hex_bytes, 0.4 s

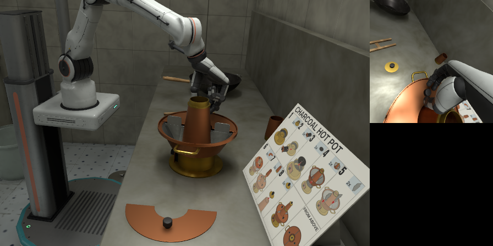R 85 404 1039, -12 99 -11, 86 16 49, 32, tips 22 41 176, 34 96 178, 9 92 178, -14 57 91, -31 57 81. Base. Camera 593, 2 41 91, 100 -4 0

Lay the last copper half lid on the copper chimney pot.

7066E942F74F6E18B1BF38007F28007FF7F18048008127FF8007FA8157FB7F481F800800800
